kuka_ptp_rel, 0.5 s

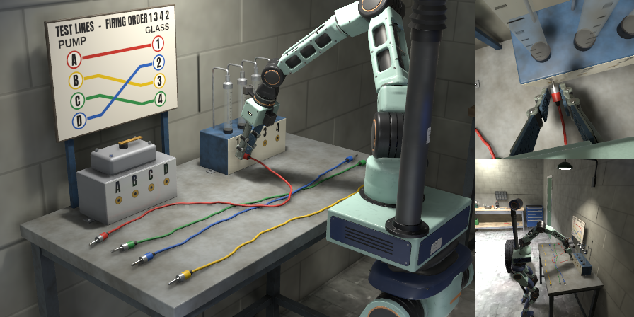R joints 54 43 51 106 -56 30 27, 599 -133 937, 39 0 -92, 0 -100 0, 25. Torso joints 371. Base. Camera -641 1307 1627, 62 -70 -35, -75 -66 0

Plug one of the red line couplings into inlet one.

PTP_REL {A1 3.54, A2 -2.76, A3 1.15, A4 5.84, A5 -0.85, A6 -2.01, A7 1.38}
